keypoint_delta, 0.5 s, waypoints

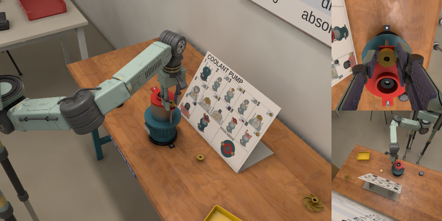R 21 823 934, 0 100 0, -88 0 -48, 33. Base. Camera 1809, 0 68 73, 100 0 0

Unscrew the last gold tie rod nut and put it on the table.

R500500501488501461511500537 B500500500
